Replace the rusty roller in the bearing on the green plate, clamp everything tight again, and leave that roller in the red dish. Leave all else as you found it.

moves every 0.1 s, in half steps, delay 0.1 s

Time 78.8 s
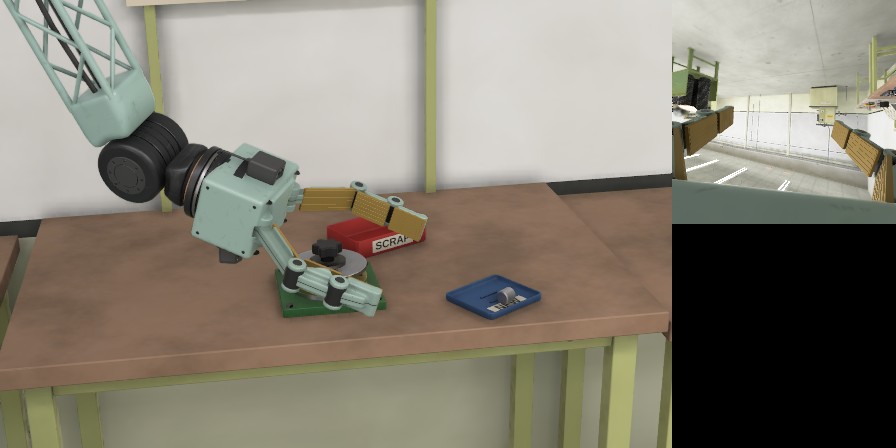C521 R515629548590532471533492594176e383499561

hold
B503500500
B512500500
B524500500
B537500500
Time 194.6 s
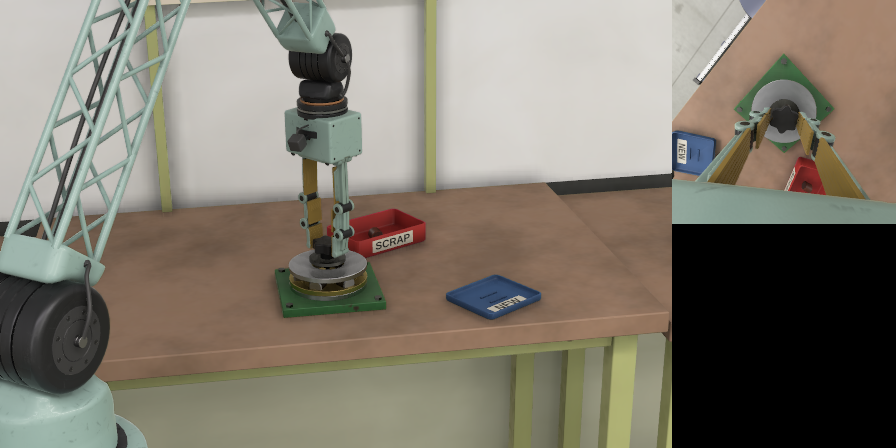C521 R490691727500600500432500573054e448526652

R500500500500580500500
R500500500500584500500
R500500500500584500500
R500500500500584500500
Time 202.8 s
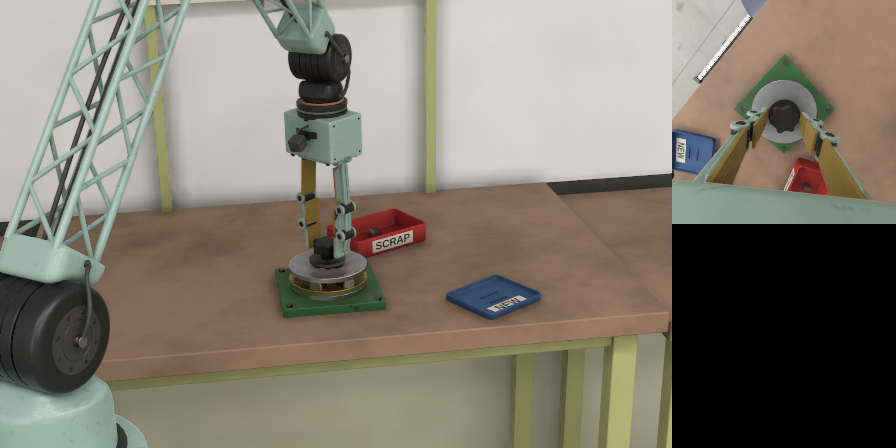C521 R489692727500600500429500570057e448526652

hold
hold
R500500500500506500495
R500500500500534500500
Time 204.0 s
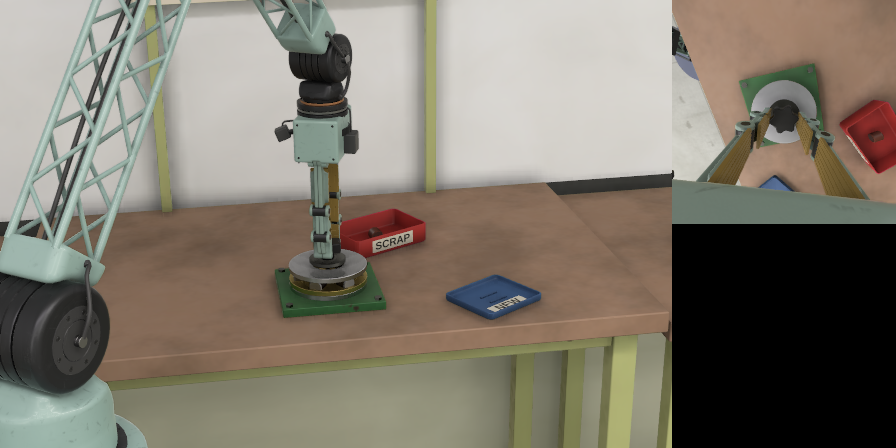C521 R489692727500600500529500596052e448526652

R500500500500584500500
R500500500500582500500
R500500500500584500500
R500500500500584500500
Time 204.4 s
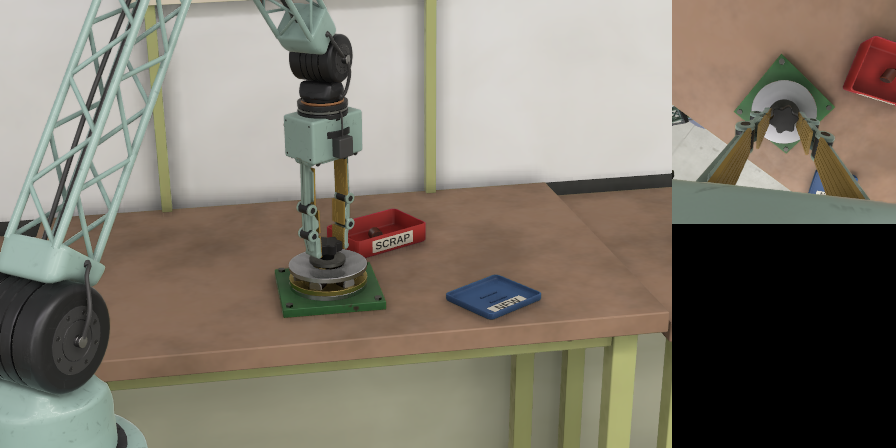C521 R489692727500600500579500561052e448526652

R500500500500584500500
R500500500500584500500
R500500500500582500500
R500500500500584500500
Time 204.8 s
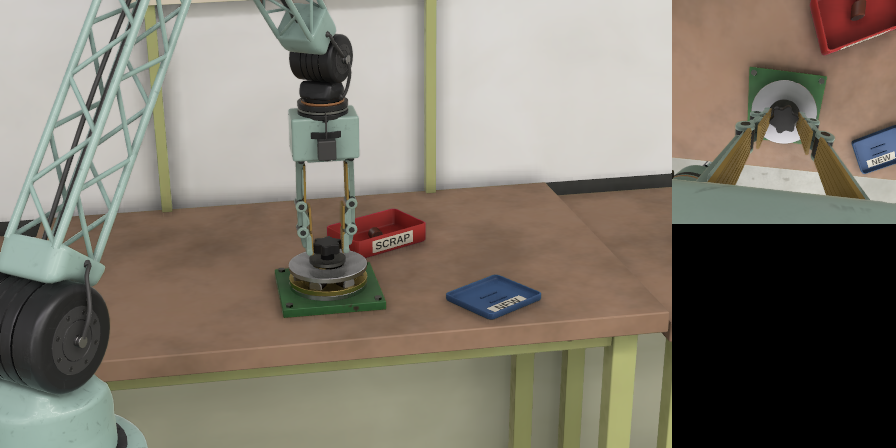C521 R489692727500600500600500504052e448526652

R502500501500584500500
R502500501500584500500
R502500501500584500500
R500500500500582500500
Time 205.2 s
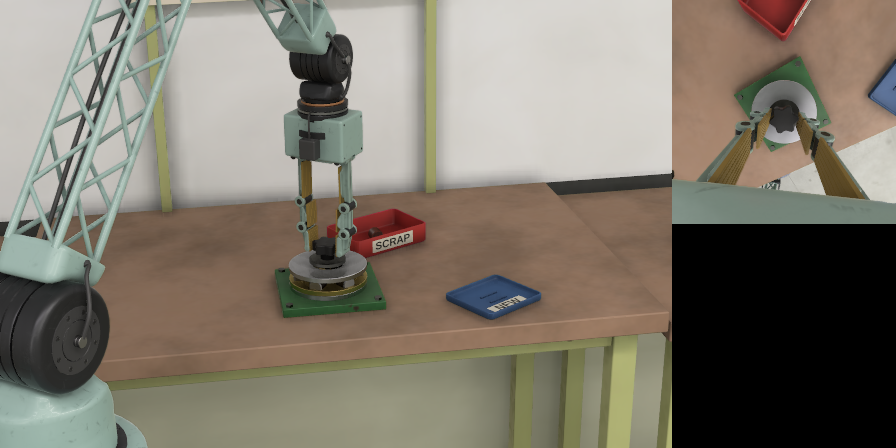C521 R489692727500600500584500445052e448526652

R502500501498582499500
R502500501498584499500
R502500501498584499500
R502500501498584499500
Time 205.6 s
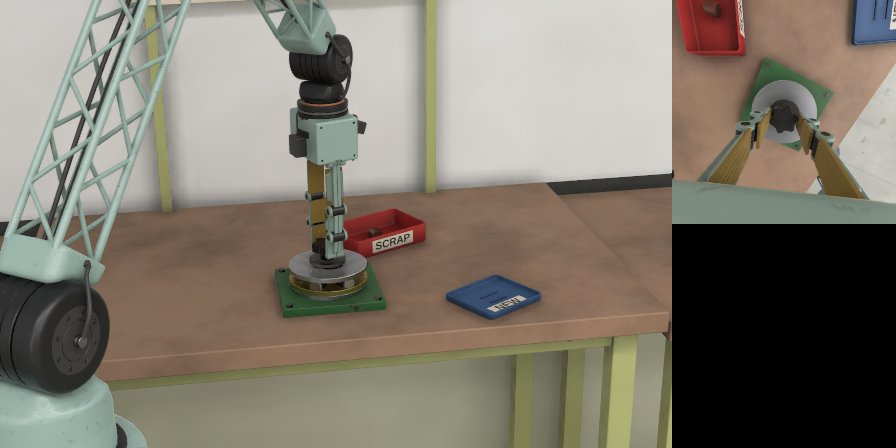C521 R489692727500600500537500407052e448526652

R502500501498584499500
R502500501498584499500
R502500501498582499500
R502500501498584499500
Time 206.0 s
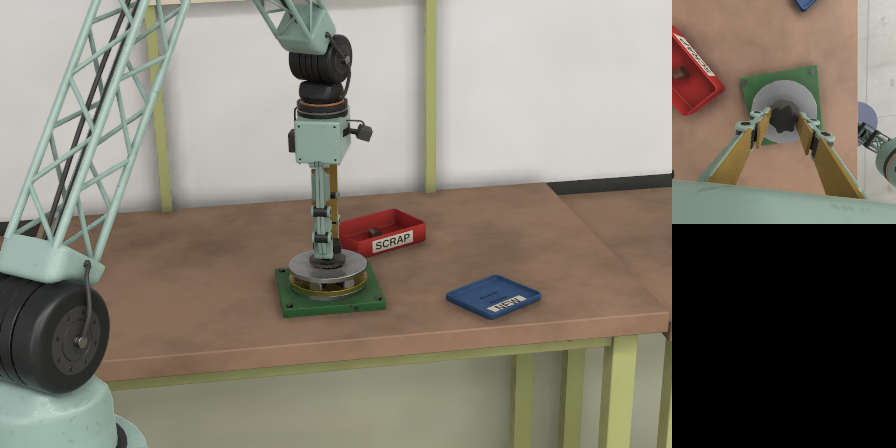C521 R489692727500600500476500403052e448526652

R502500501500584500500
R502500501500584500500
R502500501500584500500
R502500501500584500500
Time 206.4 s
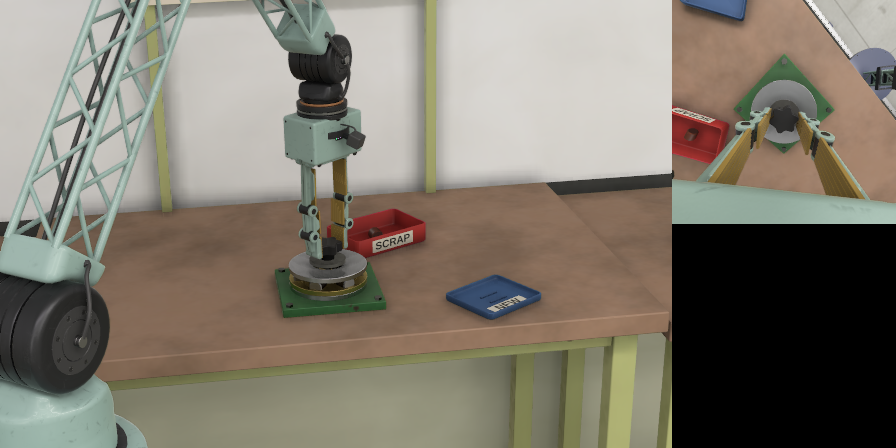C521 R489692727500600500424500435052e448526652

R502500501500584500500
R502500501500578500513
R502500501499548502500
hold
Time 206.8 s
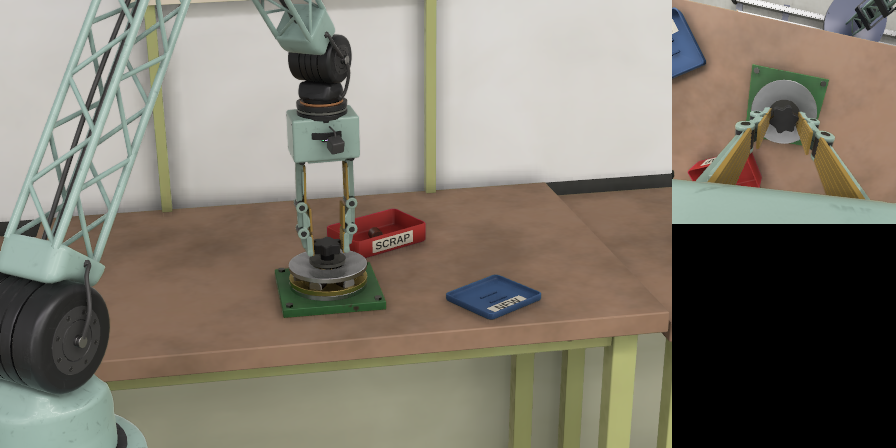C521 R489692727500600500401500487052e448526652

R500500500500502500500
hold
hold
hold
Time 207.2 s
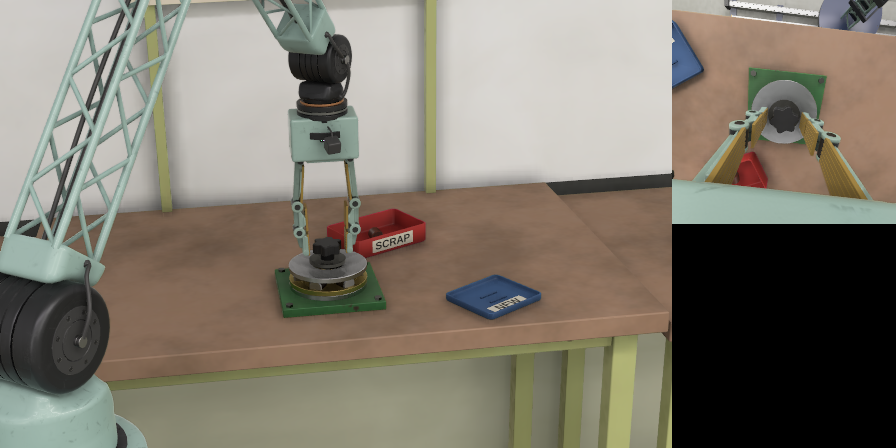C521 R489692727500600500401500490065e448526652

hold
R500500500500466500500
R500500500500430500500
R500500500500416500500
R500500500500416500500
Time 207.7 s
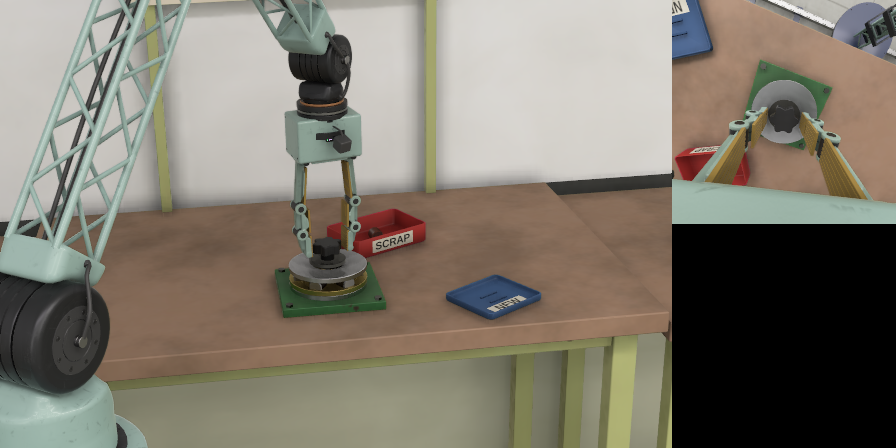C521 R489692727500600500409500459065e448526652

R500500500500416500500
R500500500500416500500
R500500500500416500500
R500500500500416500500
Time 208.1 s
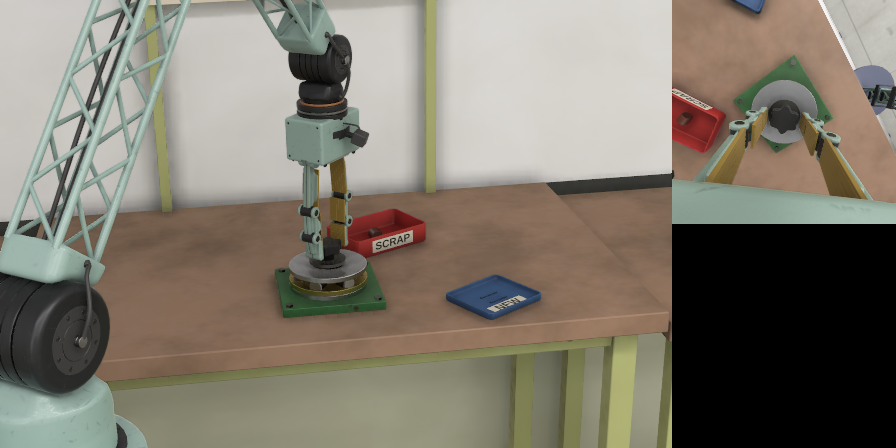C521 R489692727500600500450500414065e448526652

R500500500500416500500
R500500500500418500500
R500500500498418499500
R500500500498416499500
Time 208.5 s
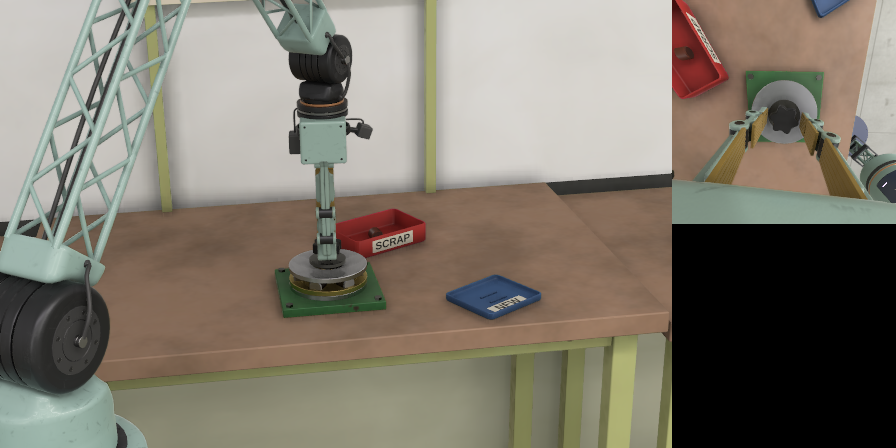C521 R489692727500600500509500400065e448526652

R500500500500416500500
R501500498500418500500
R500500500500416500500
R499502502500416500500
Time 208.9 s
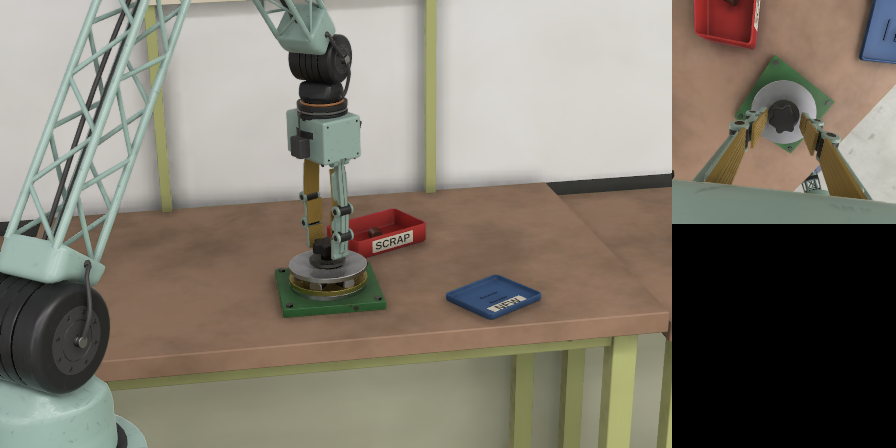C521 R489692727500600500565500424065e448526652

R500500500500416500500
R501500498500418500500
R500500500500418500500
R500500500500416500500
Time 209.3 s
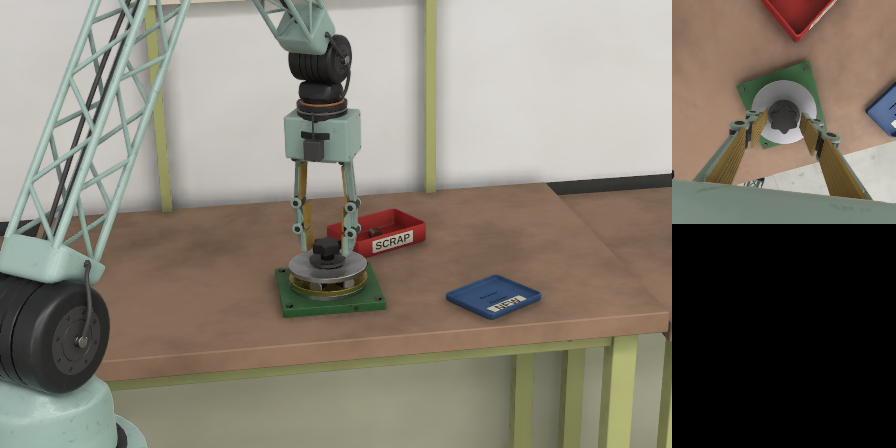C521 R489692727500600500597500476065e448526652

R500500500500416500500
R500500500500418500500
R500500500500418500500
R500500500500416500500
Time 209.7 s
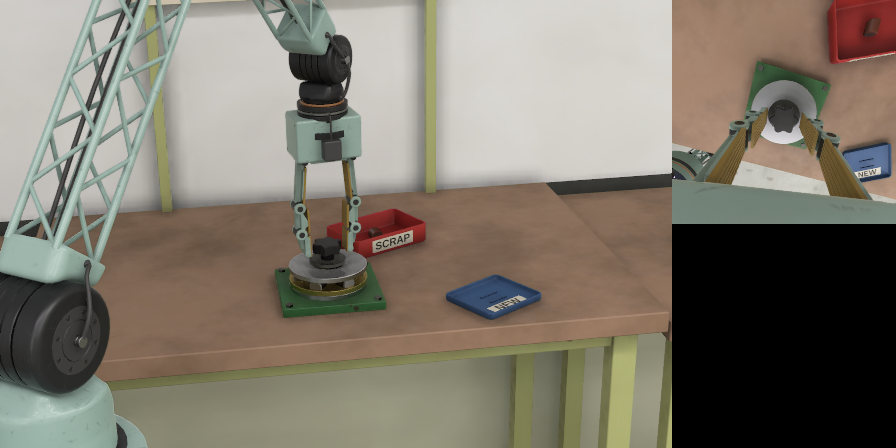C521 R489692727500600500593500536065e448526652

R500500500500416500500
R500500500500416500500
R500500500500416500500
R500500500500416500500
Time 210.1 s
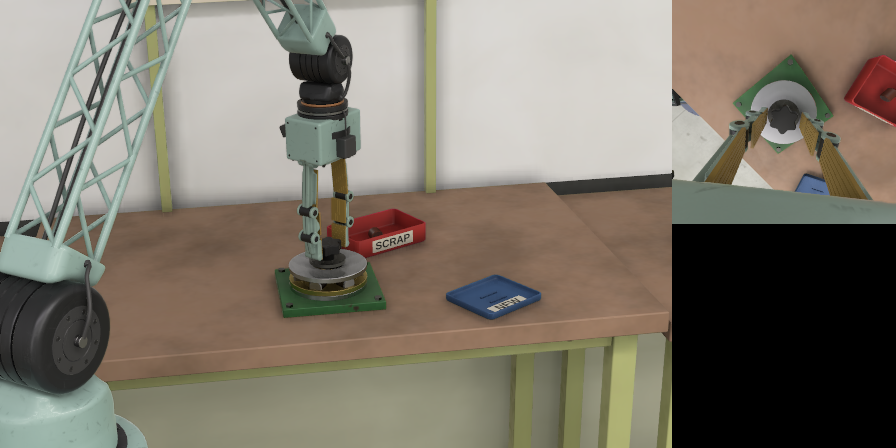C521 R489692727500600500555500584065e448526652

R500500500500418500500
R500500500500418500500
R500500500500418500500
R500500500500416500500
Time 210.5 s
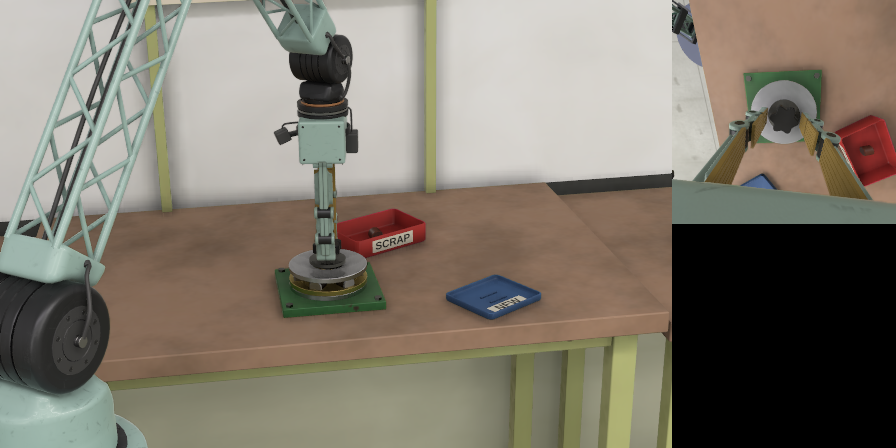C521 R489692727500600500497500600065e448526652

R500500500500416500500
R500500500500416500500
R500500500500422500500
R500500500500452500500
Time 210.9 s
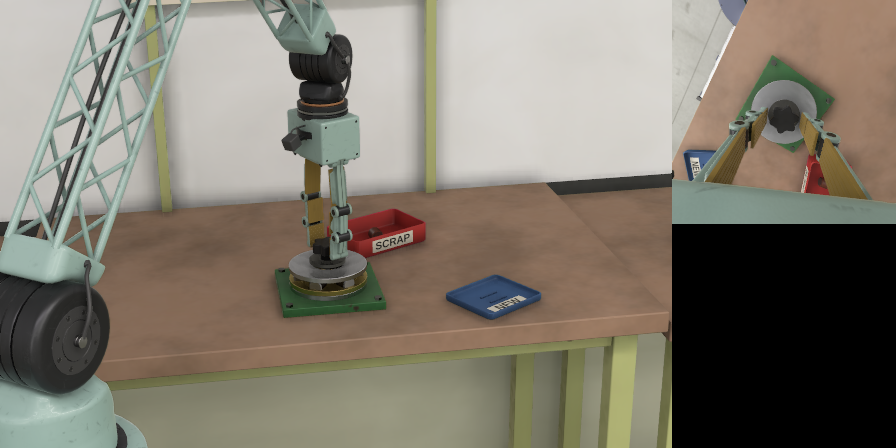C521 R489692727500600500439500580065e448526652

R500500500500482500500
R500500500
R500500500500502500483
hold
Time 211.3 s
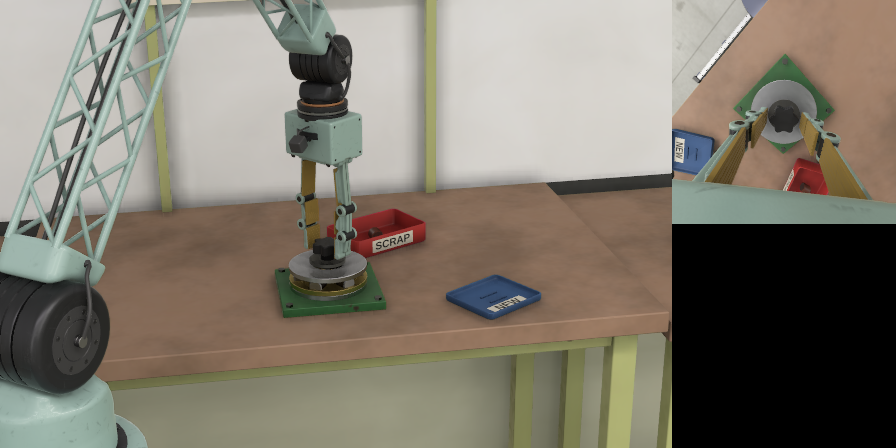C521 R489692727500600500428500570065e448526653

R500500500
hold
hold
hold
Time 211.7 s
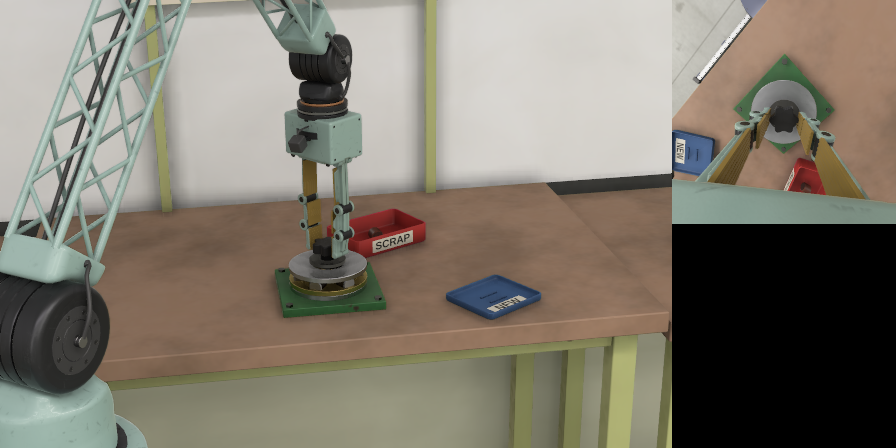C521 R489692727500600500429500570053e448526652

R500500500500506500494
R500500500500534500500
R500500500500564500500
R500500500500580500500
R500500500500584500500
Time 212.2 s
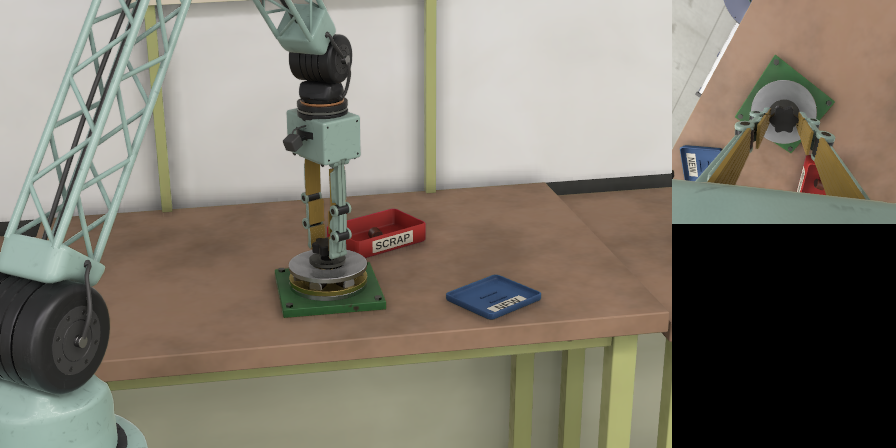C521 R489692727500600500447500585053e448526652

R500500500500584500500
R500500500500584500500
R500500500500584500500
R500500500500584500500
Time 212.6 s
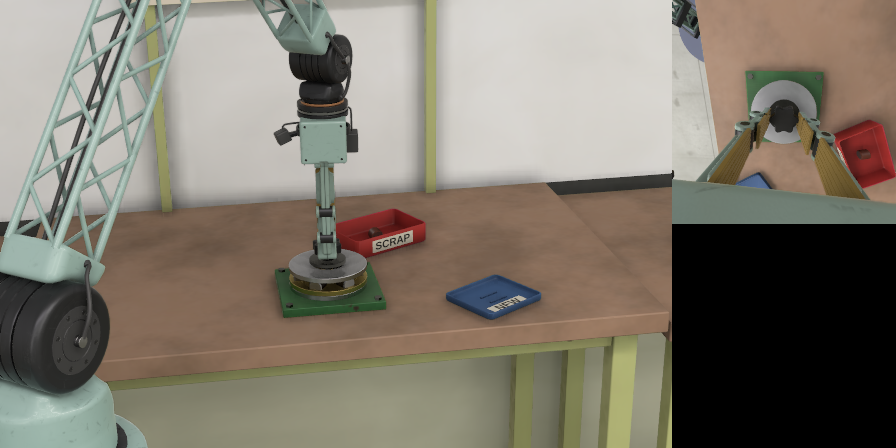C521 R489692727500600500507500600053e448526652

R500500500500584500500
R500500500500584500500
R500500500500582500500
R500500500500584500500
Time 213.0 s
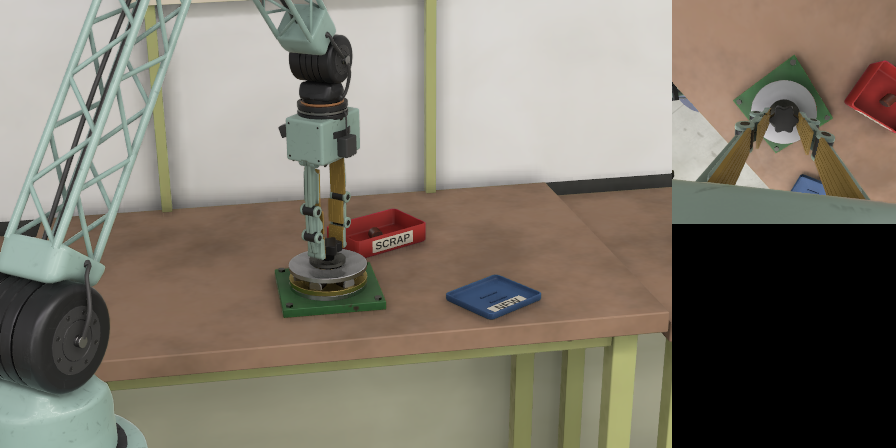C521 R489692727500600500563500577053e448526652

R500500500500584500500
R500500500500584500500
R500500500500584500500
R500500500500584500500
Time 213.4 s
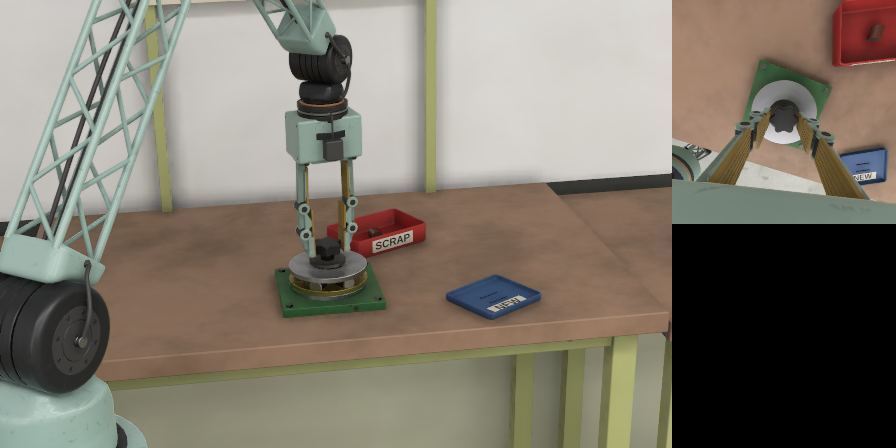C521 R489692727500600500596500527053e448526652

R502500501500582500500
R502500501500584500500
R502500501500584500500
R500500500500584500500
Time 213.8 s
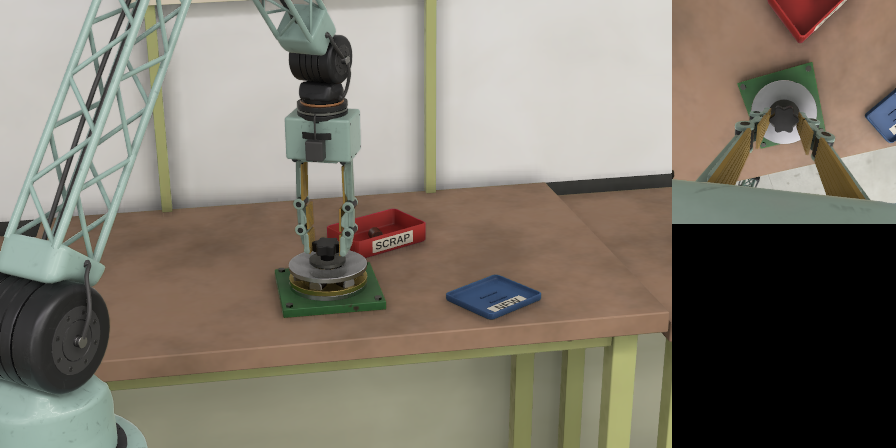C521 R489692727500600500594500466053e448526652

R500500500500584500500
R502500501500582500500
R502500501500582500500
R502500501500584500500
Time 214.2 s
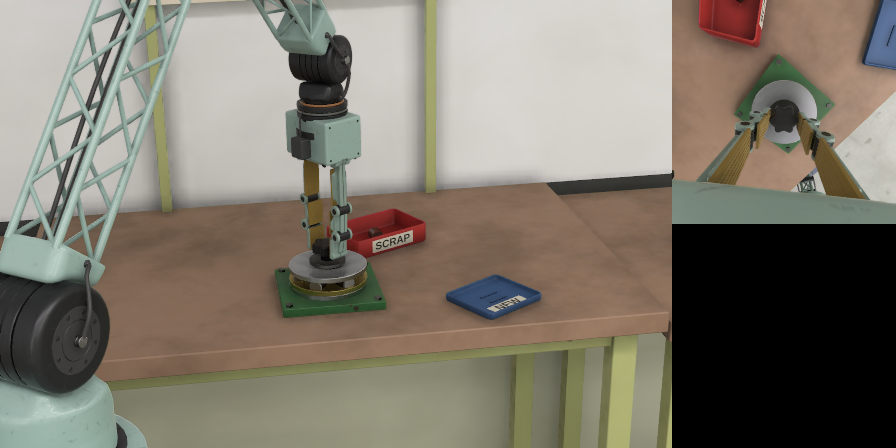C521 R489692727500600500557500418053e448526652

R502500501500584500500
R502500501500584500500
R502500501500584500500
R502500501500584500500
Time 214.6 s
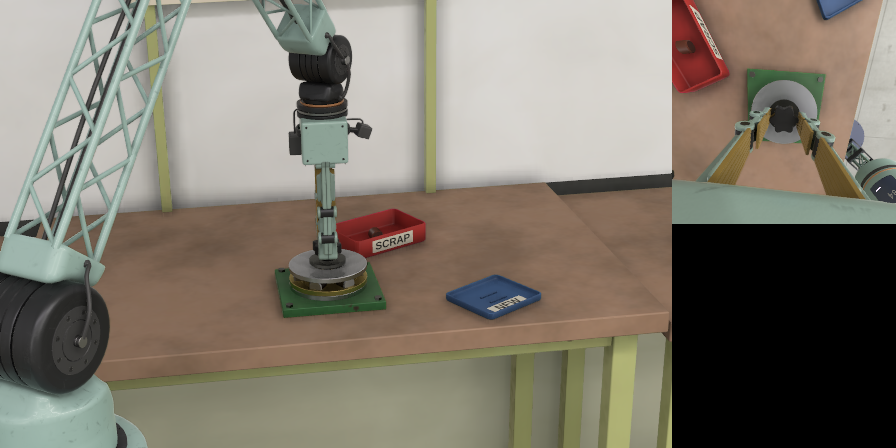C521 R489692727500600500499500400053e448526652

R502500501500584500500
R502500501500584500500
R502500501500584500500
R502500501500582500500
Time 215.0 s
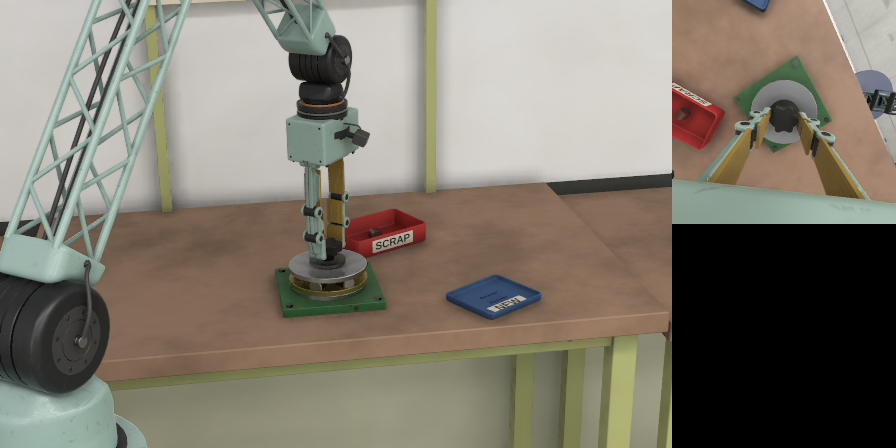C521 R489692727500600500441500419053e448526653

R502500501500582500500
R502500501500584500500
R502500501500578500512
R500500500500550500500
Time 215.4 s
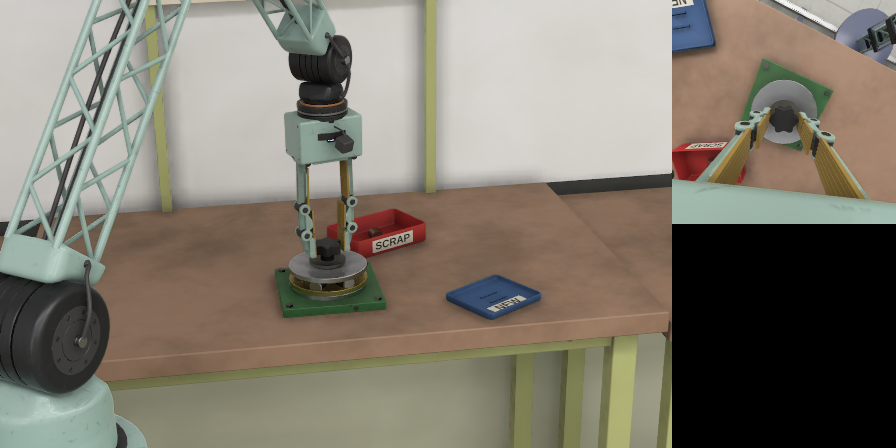C521 R489692727500600500405500468053e448526653

hold
hold
hold
hold
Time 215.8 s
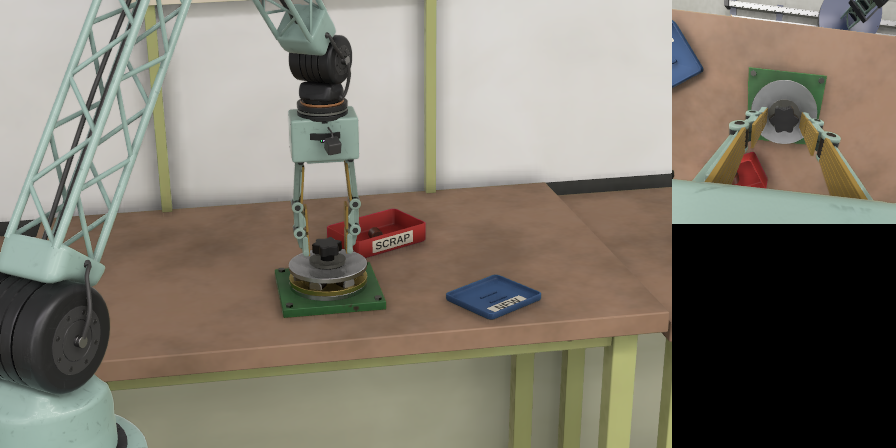C521 R489692727500600500401500490066e448526653

hold
hold
R500502500500466500500
R500500500500432500500
R500500500500416500500
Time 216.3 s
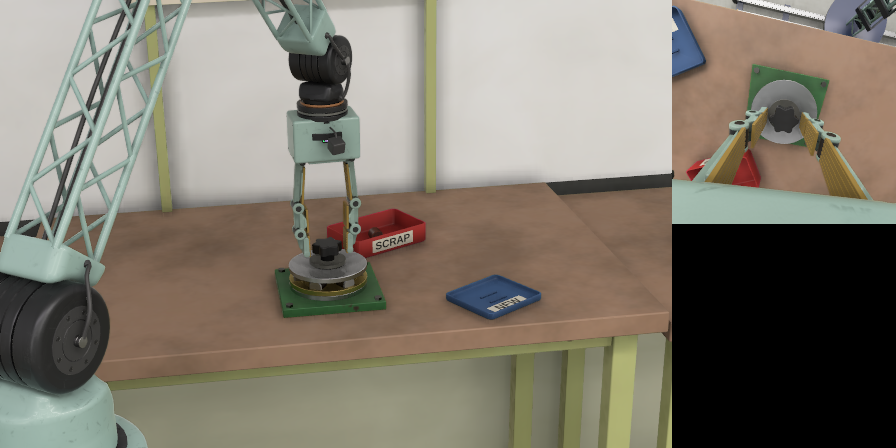C521 R489692727500600500404500473066e448526653

R500500500500416500500
R500500500500416500500
R500500500500416500500
R500500500500416500500
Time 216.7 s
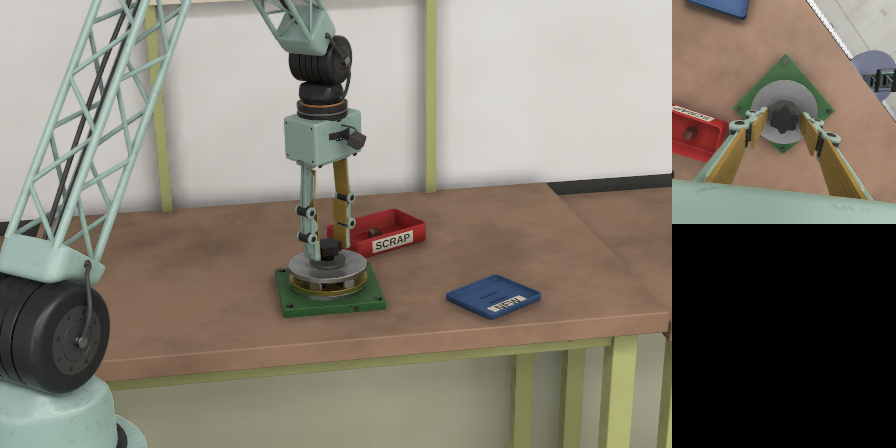C521 R489692727500600500437500422066e448526653

R500500500500416500500
R500500500500418500500
R500500500500418500500
R500500500500416500500
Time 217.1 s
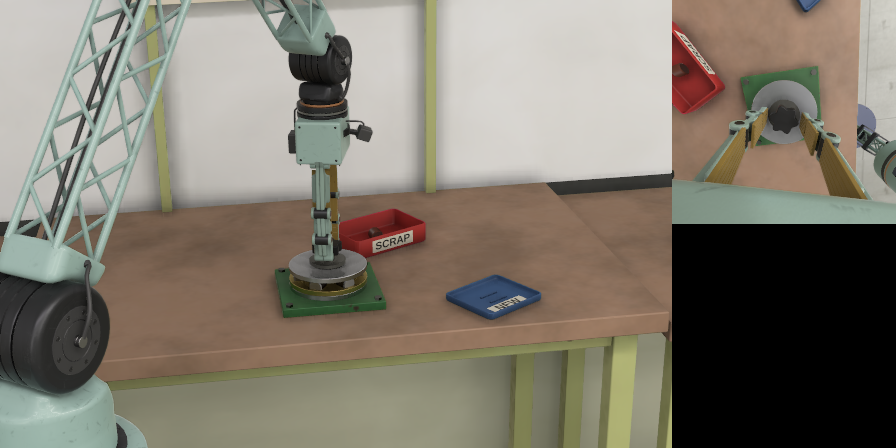C521 R489692727500600500493500400066e448526653

R500500500500416500500
R501500498500418500500
R502500501500418500500
R500500500500416500500
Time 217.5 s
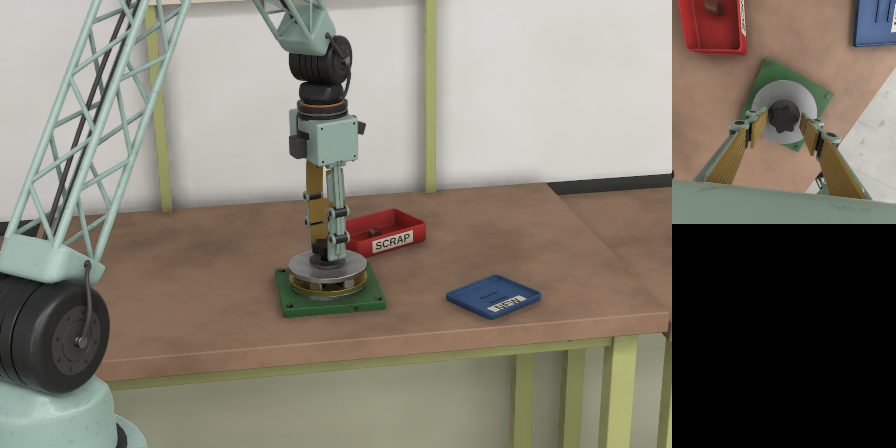C521 R489692727500600500552500415066e448526652

R500500500498416499500
R500500500498416499500
R500500500500416500500
R500500500500418500500
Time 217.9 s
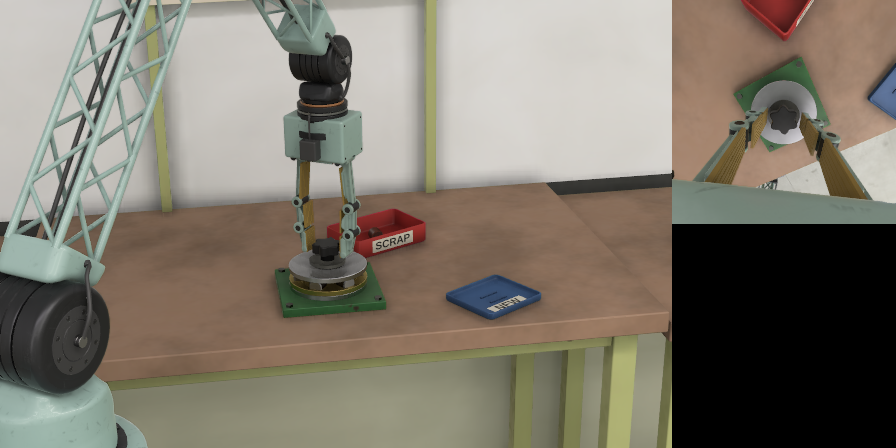C521 R489692727500600500592500461066e448526653

R500500500500418500500
R499502502500416500500
R500500500500416500500
R501498498500416500500
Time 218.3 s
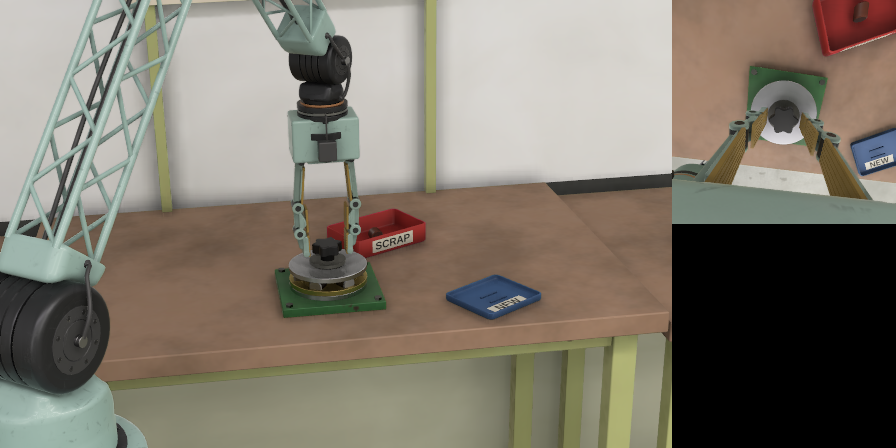C521 R489692727500600500598500522066e448526653

R500500500500418500500
R500500500500418500500
R500500500500416500500
R500500500500416500500
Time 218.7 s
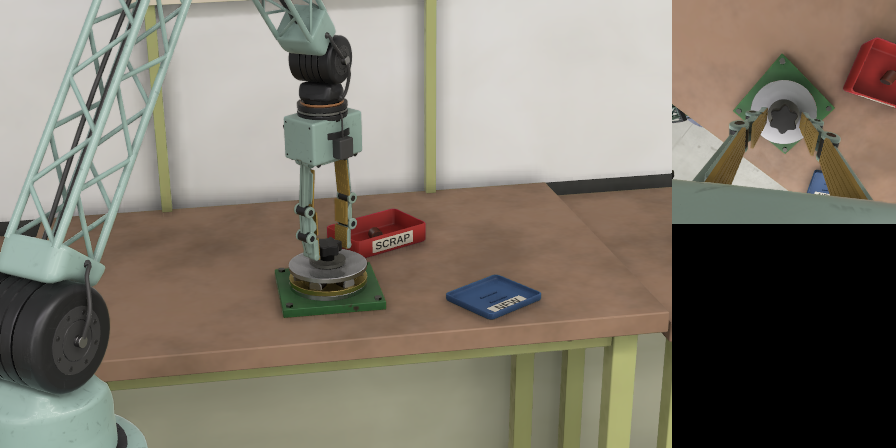C521 R490692727500600500567500574066e448526653

R500500500500416500500
R500500500500418500500
R500500500500418500500
R500500500500416500500
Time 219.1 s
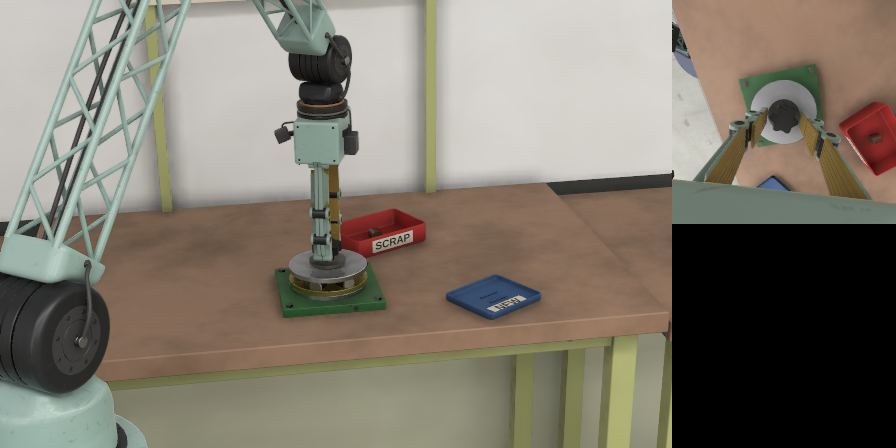C521 R490692727500600500512500599066e448526653

R500500500500416500500
R500500500500416500500
R500500500500416500500
R500500500500424500500
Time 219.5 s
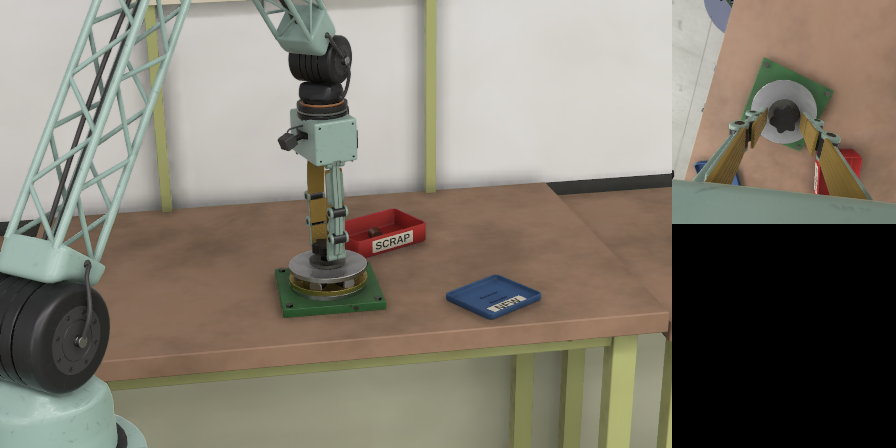C521 R490692727500600500452500588066e448526653

R500500500500452500500
R500500500500482500500
hold
R500500500500502500483
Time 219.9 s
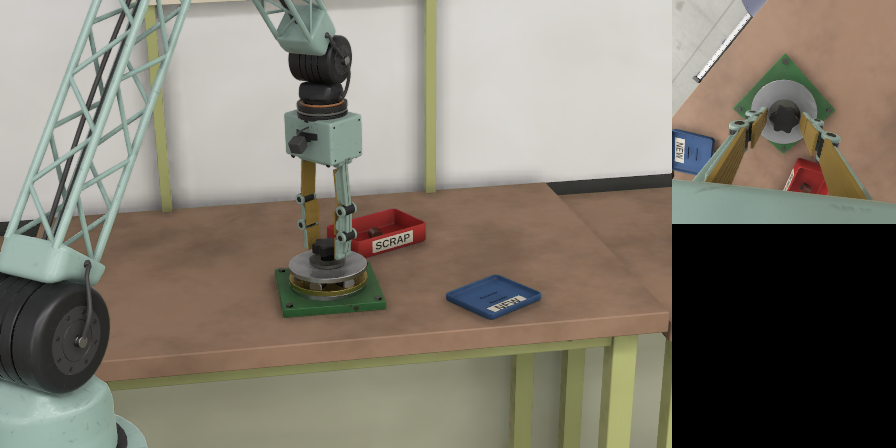C521 R489692727500600500428500570066e448526653

hold
hold
hold
hold
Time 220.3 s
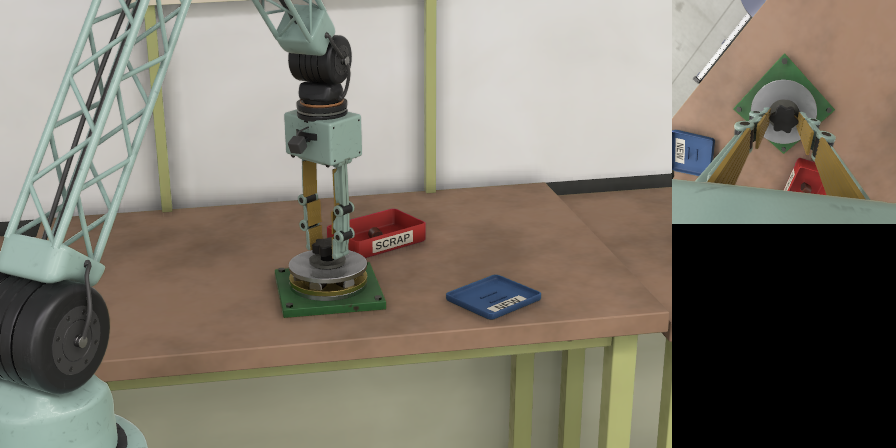C521 R489692727500600500429500570054e448526653

hold
R500500500500506500494
R500500500500534500500
R500500500500564500500
R500500500500580500500
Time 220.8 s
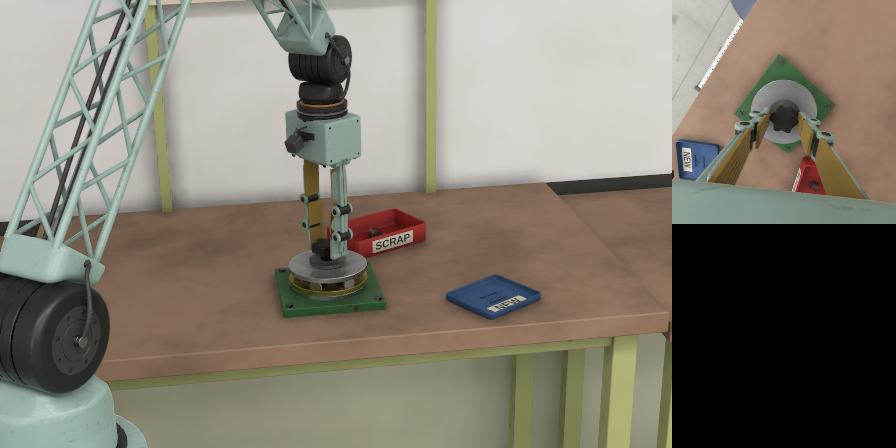C521 R489692727500600500442500581054e448526653

R500500500500584500500
R500500500500584500500
R500500500500584500500
R500500500500584500500
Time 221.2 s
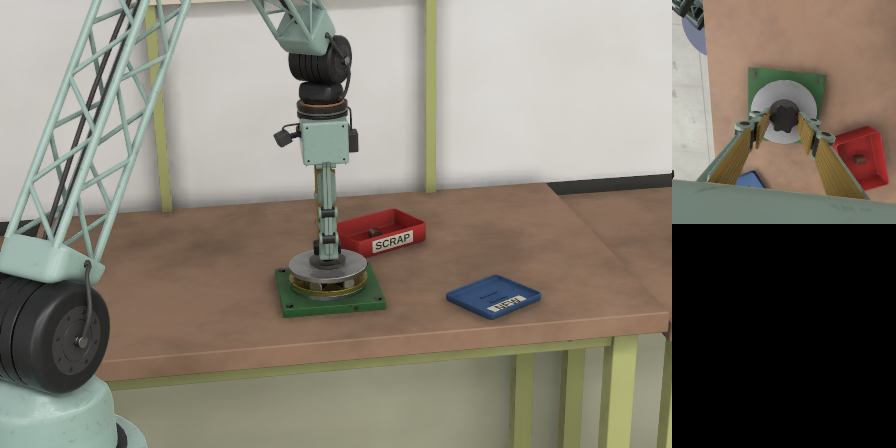C521 R490692727500600500499500600054e448526653

R500500500500584500500
R500500500500582500500
R500500500500584500500
R500500500500584500500
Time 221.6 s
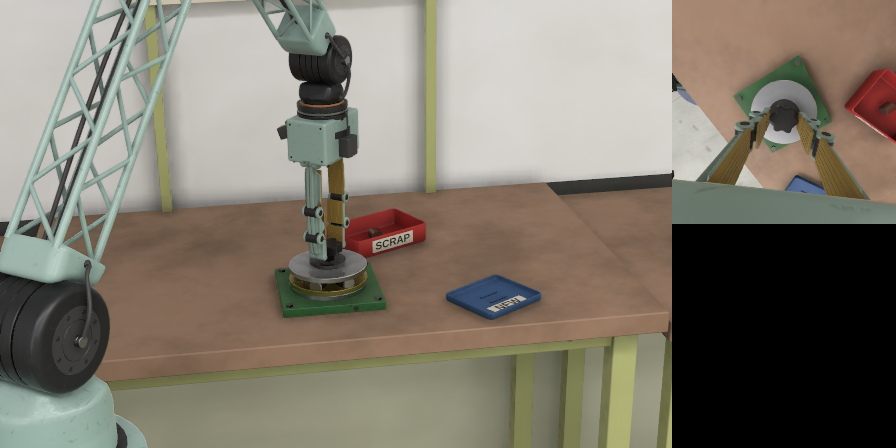C521 R489692727500600500557500582054e448526653

R500500500500584500500
R500500500500584500500
R499500502500584500500
R499500502500584500500
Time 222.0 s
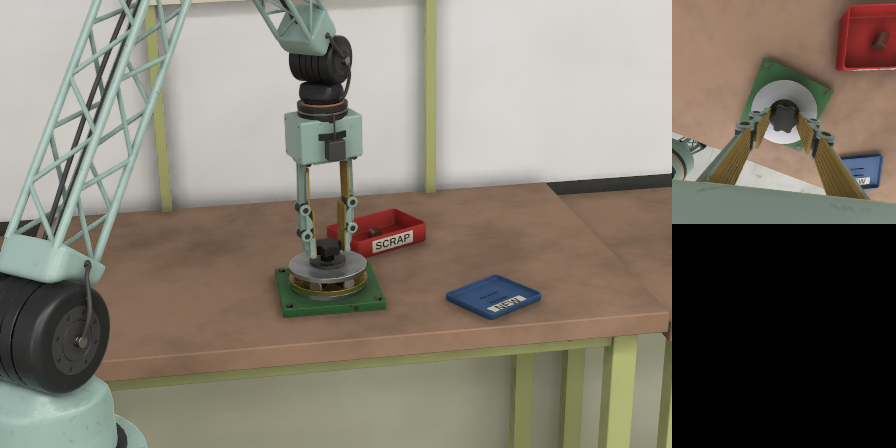C521 R489692727500600500594500534054e448526653

R499500502500584500500
R502500501500584500500
R502500501500582500500
R502500501500582500500
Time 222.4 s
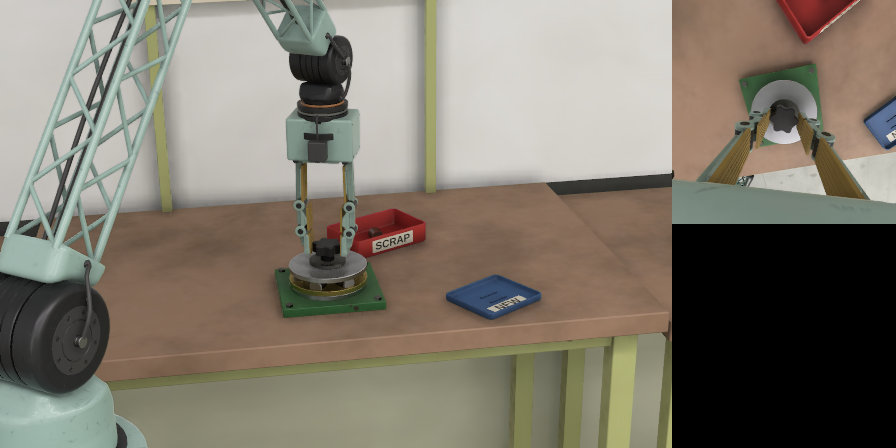C521 R489692727500600500598500481054e448526653

R501500503500584500500
R501500503500584500500
R502500501500584500500
R502500501500584500500
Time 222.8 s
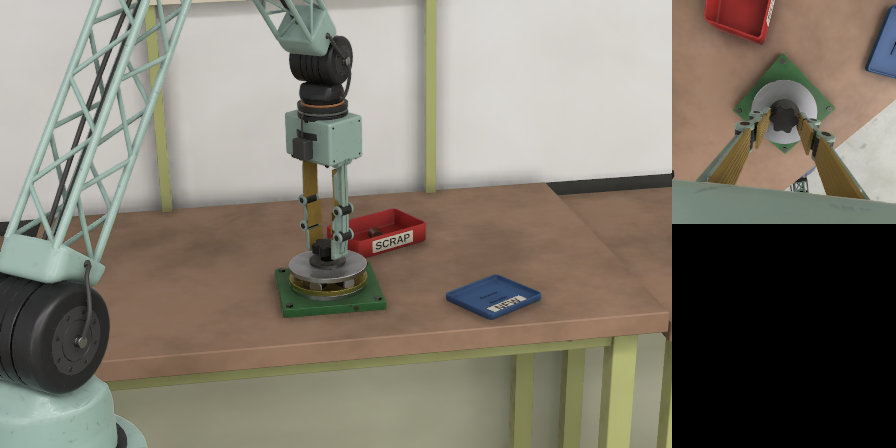C521 R489692727500600500563500423054e448526653

R502500501500584500500
R502500501500584500500
R502500501500584500500
R502500501498584499500
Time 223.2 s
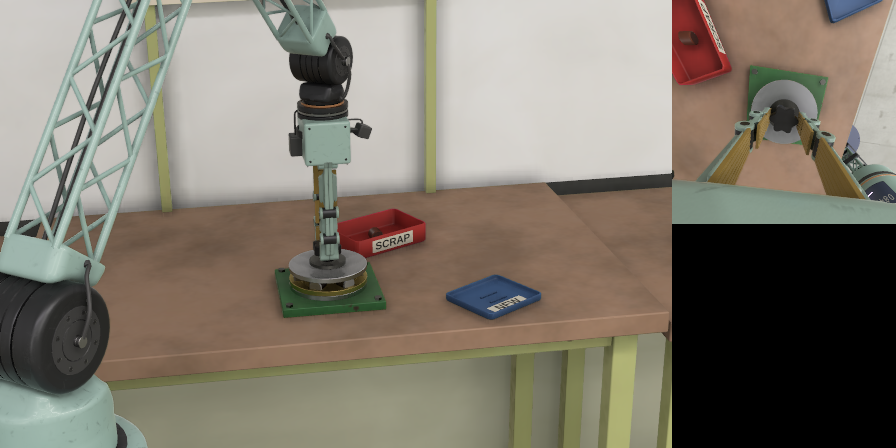C521 R489692727500600500507500400054e448526653

R502500501498582499500
R502500501500584500500
R502500501498584499500
R502500501498584499500
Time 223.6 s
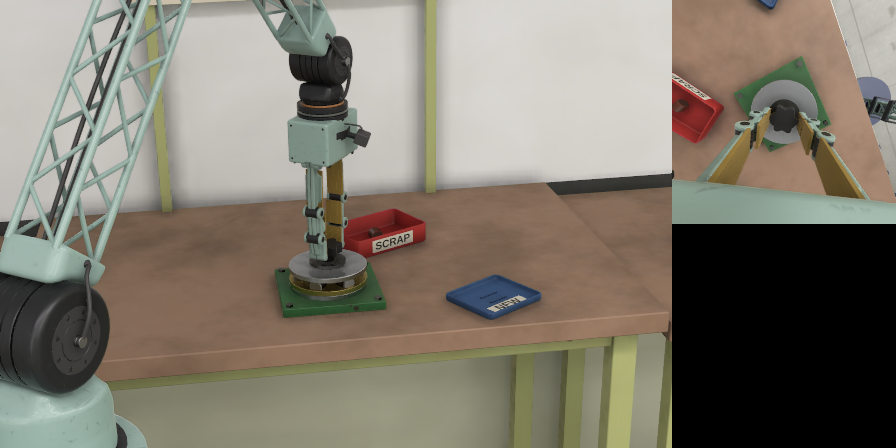C521 R489692727500600500447500415054e448526653

R502500501500582500500
R503500499500582500500
R503500499500584500500
R503500499500578500511
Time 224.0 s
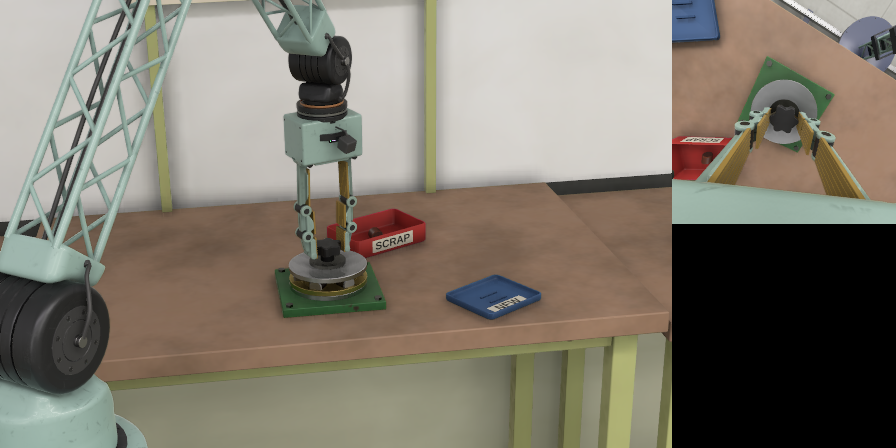C521 R489692727500600500408500460054e448526653

R500500500500550500500
R500500500
hold
hold
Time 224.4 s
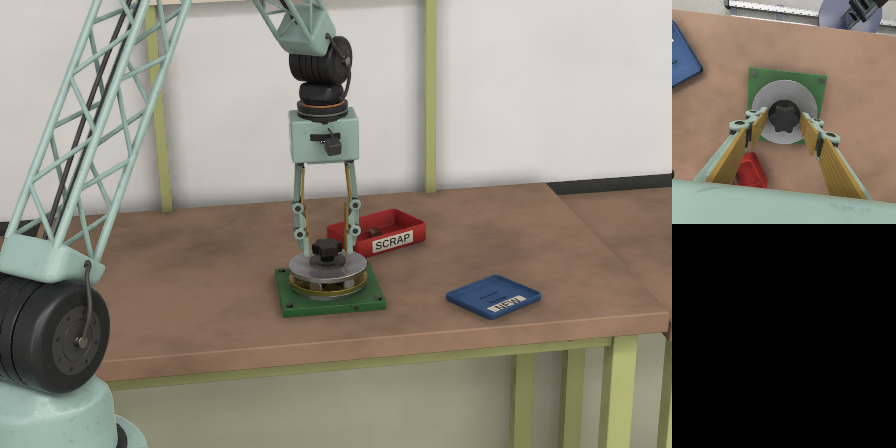C521 R489692727500600500401500490065e448526653

hold
R500500500500466500500
R500500500500432500500
R500500500500416500500
R500500500500416500500
